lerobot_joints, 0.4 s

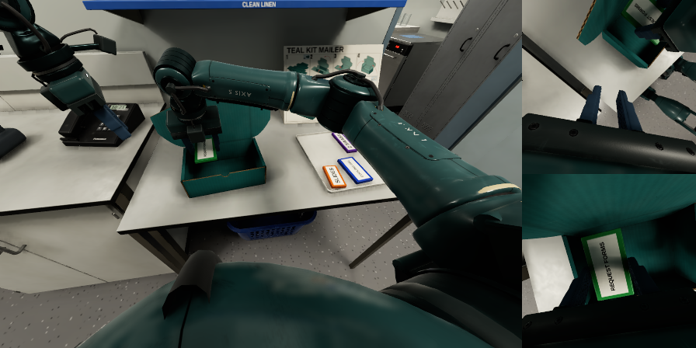R joints 92 9 -82 82 -105 95 74, 521 15 115, 27 -2 -96, -5 -100 0, 57. L joints 93 38 -67 85 -86 104 -19, 519 176 202, 8 -19 -98, -93 -37 0, 25. Torso joints 303. Base. Head -17 46. Camera 106 -23 412, 66 -20 -72, -29 -96 0
{"right_j1.pos": 91.8, "right_j2.pos": 9.2, "right_j3.pos": -82.0, "right_j4.pos": 81.9, "right_j5.pos": -104.7, "right_j6.pos": 94.5, "right_j7.pos": 73.8, "right_grip.pos": 52, "left_j1.pos": 92.8, "left_j2.pos": 37.8, "left_j3.pos": -66.9, "left_j4.pos": 85.1, "left_j5.pos": -85.8, "left_j6.pos": 103.7, "left_j7.pos": -19.3, "left_grip.pos": 23, "t1.pos": 303.5, "forward.pos": 0.0, "left.pos": 0.0, "turn_left.pos": 0.0, "pan.pos": -16.7, "tilt.pos": 46.1}

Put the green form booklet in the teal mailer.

{"right_j1.pos": 85.5, "right_j2.pos": 9.7, "right_j3.pos": -86.4, "right_j4.pos": 82.9, "right_j5.pos": -110.0, "right_j6.pos": 88.5, "right_j7.pos": 75.4, "right_grip.pos": 50, "left_j1.pos": 92.8, "left_j2.pos": 37.8, "left_j3.pos": -66.9, "left_j4.pos": 85.2, "left_j5.pos": -85.7, "left_j6.pos": 103.7, "left_j7.pos": -19.2, "left_grip.pos": 23, "t1.pos": 303.5, "forward.pos": 0.0, "left.pos": 0.0, "turn_left.pos": 0.0, "pan.pos": -16.5, "tilt.pos": 46.0}
